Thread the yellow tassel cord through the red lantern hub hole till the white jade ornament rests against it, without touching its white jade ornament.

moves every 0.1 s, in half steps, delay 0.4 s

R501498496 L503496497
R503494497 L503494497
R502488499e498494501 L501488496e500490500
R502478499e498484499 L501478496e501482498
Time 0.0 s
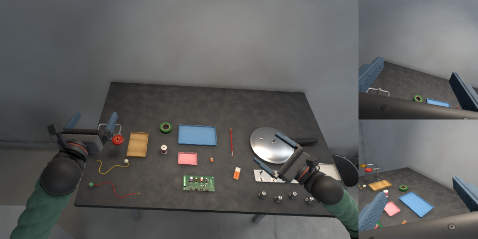C551 R585671361434507575568464564110e709756306 L445640365514511598598483488110e383732256

R501468496e496474499 L501468496e501472498
R501460496e498466499 L503460497e500464500
R501452496e498460501 L503450497e500454500
R502446499e496454505 L502444499e498446501
R502444499e496454507 L501444498e498446501
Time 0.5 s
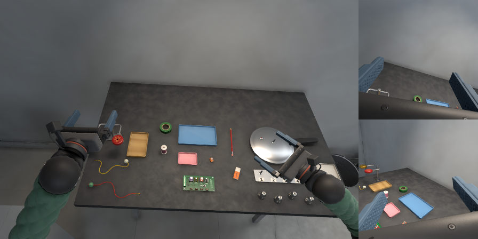C551 R585669361434507575568464564110e709754306 L445637365514512598598483488110e383730256

R502450499e497458503 L501450496e498452499
R501456496e498462499 L501454496e500458500
R501456496e498462499 L503454497e500458500
R503454497e498460501 L503452497e500456500
R503454497e498462501 L503454497e500456500
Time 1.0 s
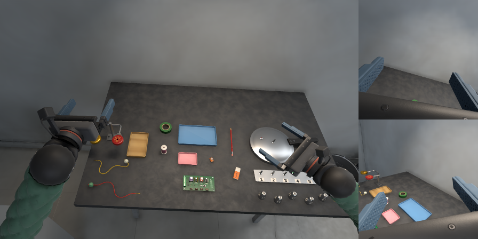C551 R585656361434507575568464564110e708742307 L445625365514512598598483488110e382718256

R503458497e498464499 L501456496e501460498
R501456498e496462501 L501454496e501458498
R501452498e496458501 L503450497e500454500
R501450496e498456501 L503450497e500452500
R503454497e498460499 L503452497e501456498
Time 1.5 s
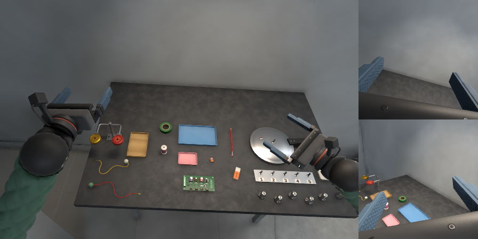C551 R585645361434507575568464564110e708731307 L445614365514512598598483488110e382706256

R503454497e498460499 L501452496e501456498
R503454497e498460499 L501452496e501456498
R501452496e498458501 L503452497e500454500
R501452496e498458501 L503452497e500454500
R501452496e498458501 L503450497e498454499
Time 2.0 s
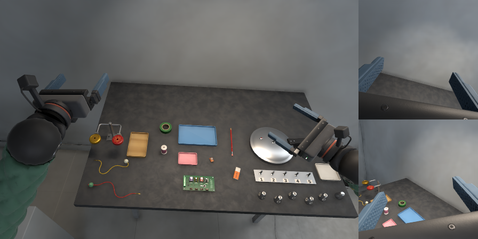C551 R585633361434507575568464564110e708719307 L445602365514512598598483488110e382695256

R503452497e496460501 L501452496e498454499
R503452497e496458501 L501452496e498454499
R503456497e498462499 L503456497e501458498
R502454499e498460501 L503454497e500456500
R502456499e496462501 L503456497e500458500
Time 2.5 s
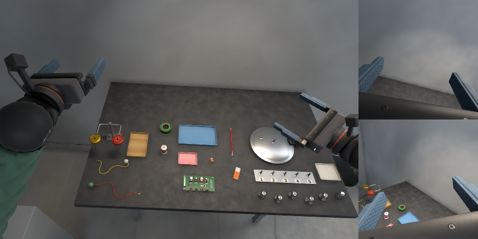C551 R584622361434507575568464564110e709707307 L445590365514512598598483488110e382683256

R501460496e496464499 L501458496e501460498
R501468496e498470493 L501464496e503468497
R503474497e497478495 L503472497e501476498
R503484497e498488499 L503482497e501484498
hold
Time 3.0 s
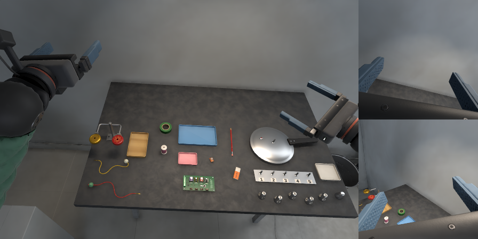C551 R585610361434507575568464564110e708696307 L445579365514512598598483488110e382672256

L503494497
hold
hold
hold
R490504499500498500494 L499510496498500501491
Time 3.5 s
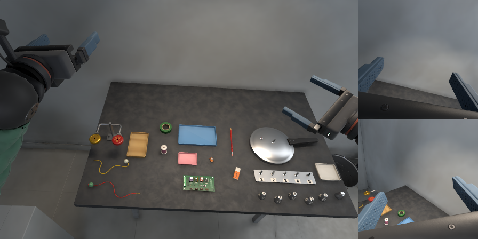C551 R585607361434507575568464564110e709691306 L444575365514512598598483488110e383667256

R476518503496496499487 L496532499496500501483
R453536511493494496500 L491562502491498502500
R435552516491492495481 L488586505486498504491
R424562517491490495500 L486600504484498504500
R420564518492490493494 L486604504482498503492
R418566518490488493500 L487608502482496505500
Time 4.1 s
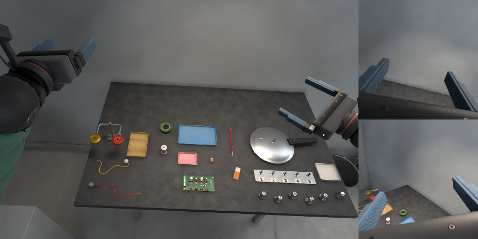C551 R581610362433509573567465566100e707692307 L444580365514514598598483489093e383670255

R422564519489488495493e451516519 L487606502482496505491
R422566517489488495500 L487608502482498503500
R420566516490490493494 L487606502482498503492
R420564518490490493500 L486606504482498503500
R417564519489488495494 L484610504480498505491
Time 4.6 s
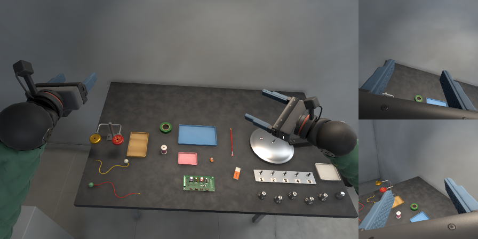C551 R560627368427519565558467575078e694698312 L439608367510529595599486494068e388686249

R419566520489488495500 L484608504480496505500
R422566519490490493493 L485608502482496505492
R420566518490490493500 L487608502482498503500
R420564518489490495494 L487608502482498503491
R422564519489490495500 L485606502482498503500
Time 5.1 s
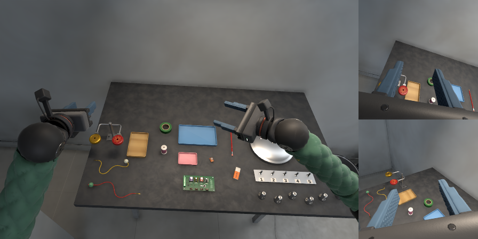C551 R538645373422529555548472583066e680702316 L435637369508544589599488498050e394698238

R422566519490488493494e442496520 L485608502482498505492
R422564519490488493500e442494520 L484606504482496505500
R421564521489490495493e436496519 L484608504482496503491
R422562519489490495500 L485604502482498503500
R422562517489488495494 L485604500482498503500e503504488
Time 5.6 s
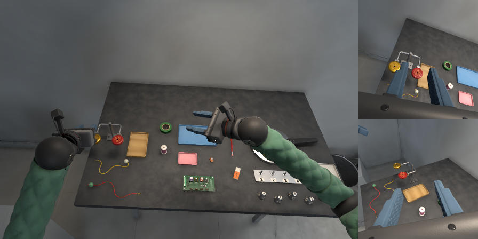C551 R516663379419539544539478590047e665705320 L431667371504558581600491502025e397704227

R422562517490488493500 L485604502484498506500e504504495
R420566518490490493493 L487608502484498504500e503504497
R420562518489490495500 L489606501484498504500e500502500
R422564519489490495494 L490606499484496504500e489484501
R423562519492490493500 L492598500487498502500e486480504
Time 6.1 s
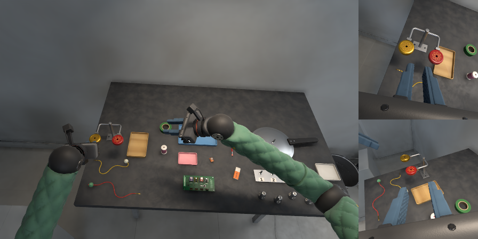C551 R495681385418547531528486595034e650704325 L426696372500571571600495505016e399706221

R424560517492490493497 L492590500489498503500e493490508
R425560515491490495500 L495570496491498502500e497496512
R431554515491490495500 L499544498493498502500e486480513
R447542511493492496500 L499520496e484476512
R469524506497496497500 Le493488510
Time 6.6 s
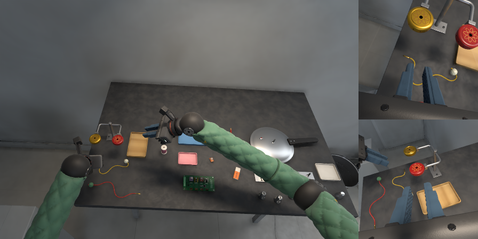C551 R473699390418555518518494598018e631702328 L423724373496579561600499508016e398705219

R485510500
hold
R502496499 L502496499
hold
hold
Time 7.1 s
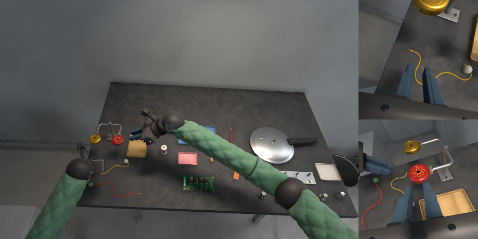C551 R459711394419558509511500599018e613700328 L422733373495582557600500509016e396702219

hold
R503492497 L503494497
R504490495 L504492495
L503492497
hold
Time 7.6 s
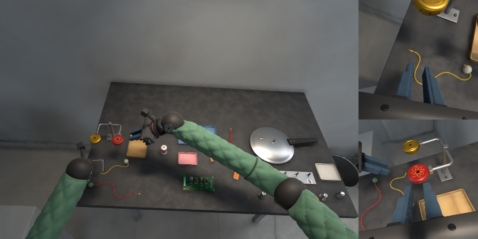C551 R458711394419558509511499599018e612700328 L422733373495582557600500509016e396702219

R502496499498500499500
hold
R501496496 L502498499
L501506502
L502516507
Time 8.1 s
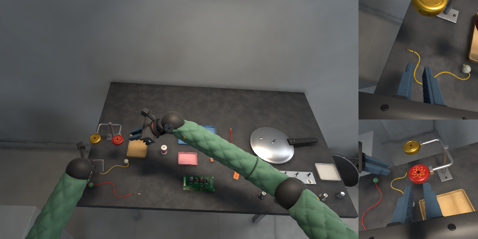C551 R459710394419559509511499599018e612699328 L422733373495582557600500509016e396702219

L500532515
L498542520
L500544521e489486530
L500538515e479470529
L500526508e486478521
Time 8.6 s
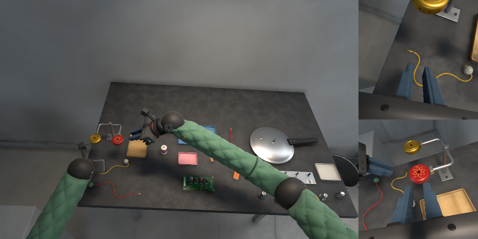C551 R459710394420559509511500599018e612699328 L422736374495582557600500509016e396702220

L500518500
L503510497
L503504497
L502500499
hold
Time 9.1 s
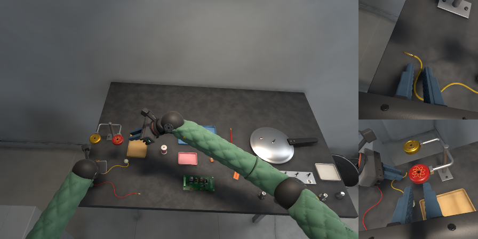C551 R459710394420559509511500599018e612699328 L422746379495582557600500509016e394699224

hold
L502500499500502500497
hold
L502500499500500500500
hold
L501500498500500500497
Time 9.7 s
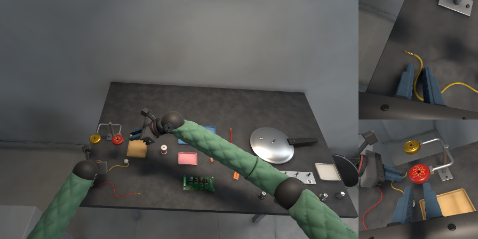C551 R459710394420559509511500599018e612699328 L422747379495582557600500509016e394699224

hold
L498500499500500500497
hold
R502496499 L501500498500500500497
hold
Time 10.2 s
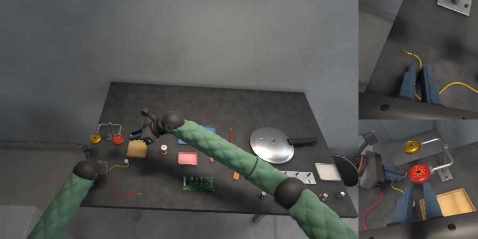C551 R459710394420559509511500599018e612699328 L422747379495582557600500508010e394699224

L502498499
L502490499
L502478499
L502456499499498498500
L502440499497498495500e489484516
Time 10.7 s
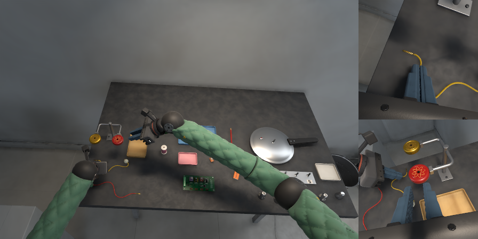C551 R459710394420559509511500599018e612699328 L422747379496582557600500508000e394699224

L504426499498498493500e488482519
L506418500496498491500e487478523
L510410503496496486500e487474530
L511410505494496484500e488474534
L513414506494494484500e487476536
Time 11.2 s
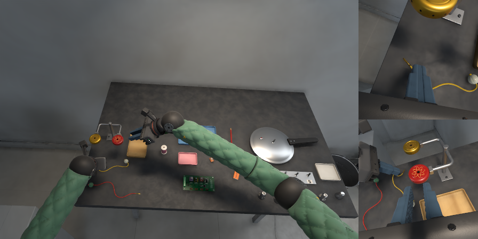C551 R459710394420559509511500599018e612699328 L422738379497583556600497509000e392696225

L514414508494494484500e486474540
L518422509494494479500e489476545
L523430513490494476500e490476547
L530442517491492472500e493478552
L536456521491492472500e494478550
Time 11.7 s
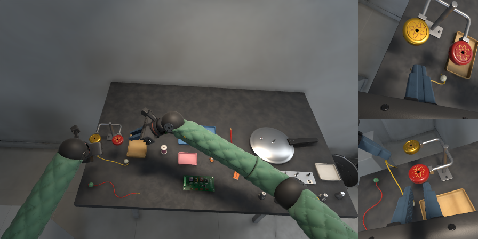C551 R459710394420559509511500599018e612699328 L424716381505585553598485514000e389691230

L537470523491494474500e496480551
L536480527492494479500
L539490530495494482500
L538496528496496486500
L534498527496498491500
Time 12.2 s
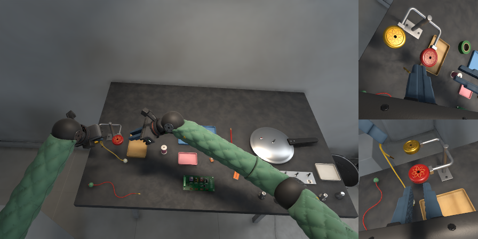C551 R459710394420559509511500599018e612699328 L431702386521586547591465522000e387686240

L527498521498498491500
L519498514
L513496506499500496500
R501496496
hold
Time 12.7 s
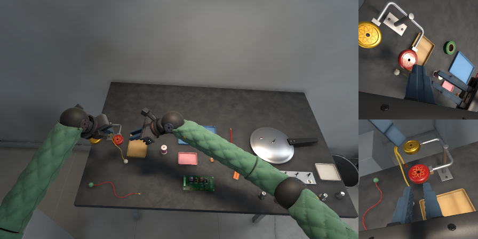C551 R459710394420559509511500599018e612699328 L440701394531585544585455527000e386681251

hold
hold
hold
L503496497
hold
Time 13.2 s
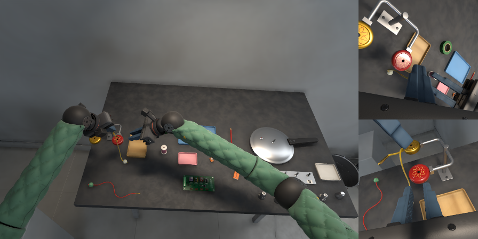C551 R459710394420559509511500599018e612699328 L442701395533584543584453528000e387680253

hold
hold
hold
hold
hold
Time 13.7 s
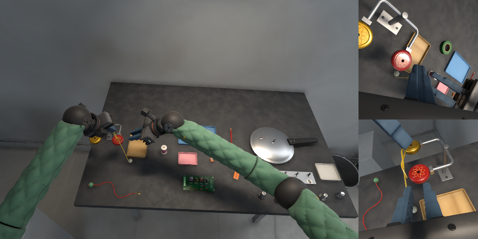C551 R459710394420559509511500599018e612699328 L442701395533584543584453528000e387680253

hold
L501496496
hold
hold
hold
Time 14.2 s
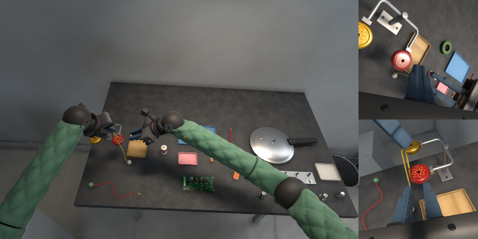C551 R459710394420559509511500599018e612699328 L442701395533584543584453528000e387680253

hold
hold
hold
hold
hold
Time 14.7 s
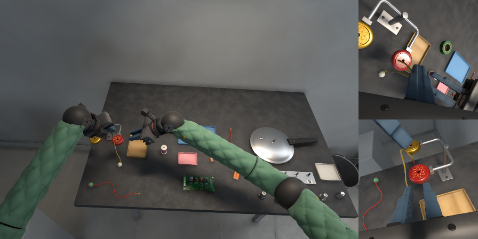C551 R459710394420559509511500599018e612699328 L442701395533584543584453528000e387680253

hold
hold
hold
hold
hold
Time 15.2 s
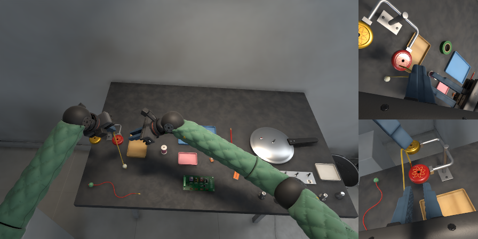C551 R459710394420559509511500599018e612699328 L442701395533584543584453528000e387680253

hold
hold
hold
hold
hold
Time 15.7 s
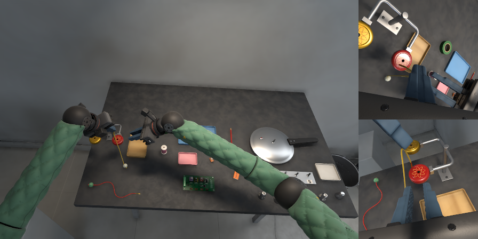C551 R459710394420559509511500599018e612699328 L442701395533584543584453528000e387680253

hold
hold
hold
hold
hold
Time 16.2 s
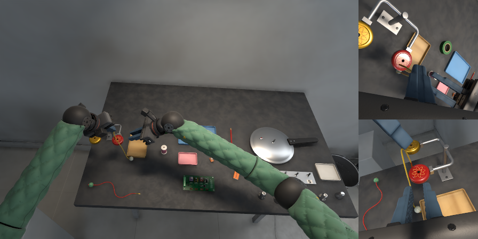C551 R459710394420559509511500599018e612699328 L442701395533584543584453528000e387680253

hold
hold
hold
hold
hold
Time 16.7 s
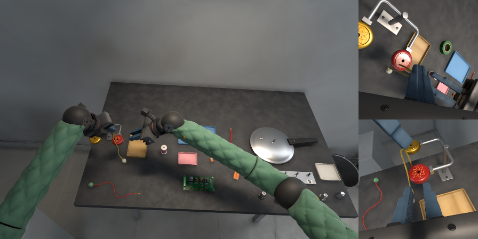C551 R459710394420559509511500599018e612699328 L442701395533584543584453528000e387680253

hold
hold
hold
hold
hold
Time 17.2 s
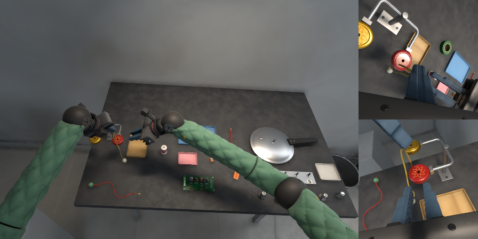C551 R459710394420559509511500599018e612699328 L442701395533584543584453528000e387680253

hold
hold
hold
hold
hold
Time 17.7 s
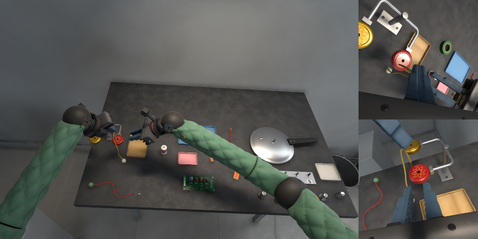C551 R459710394420559509511500599018e612699328 L442701395533584543584453528000e387680253

hold
hold
hold
hold
hold
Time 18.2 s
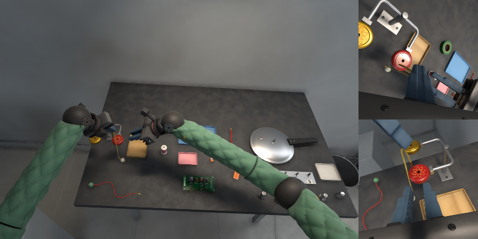C551 R459710394420559509511500599018e612699328 L442701395533584543584453528000e387680253

hold
hold
hold
hold
hold
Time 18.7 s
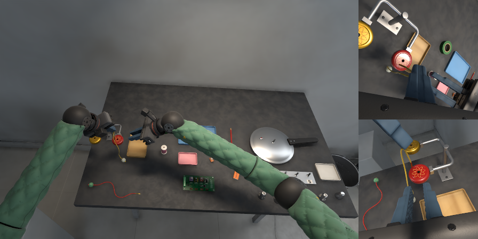C551 R459710394420559509511500599018e612699328 L442701395533584543584453528000e387680253

hold
hold
hold
hold
hold
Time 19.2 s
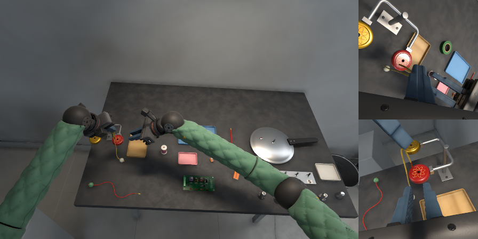C551 R459710394420559509511500599018e612699328 L442701395533584543584453528000e387680253

hold
hold
L503498497
L504498499
L508500502
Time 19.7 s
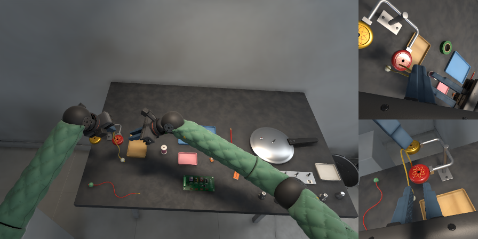C551 R459710394420559509511500599018e612699328 L442701395533584543584453528000e387680253

L509502505
L510504507
L510502507
L509500505
L506500500
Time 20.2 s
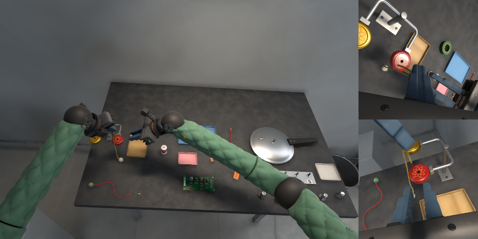C551 R459710394420559509511500599018e612699328 L443702396533584543584453528000e387680254

hold
hold
hold
hold
hold
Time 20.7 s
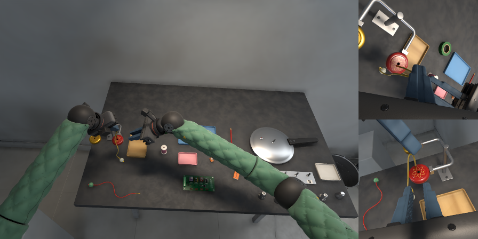C551 R459710394420559509511500599018e612699328 L445703398533584543584453528000e387679256

hold
hold
hold
hold
hold
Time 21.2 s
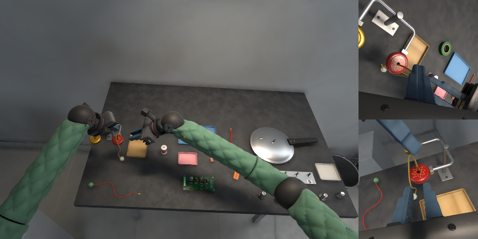C551 R459710394420559509511500599018e612699328 L445703398533584543584453528000e387679256

hold
hold
hold
hold
hold
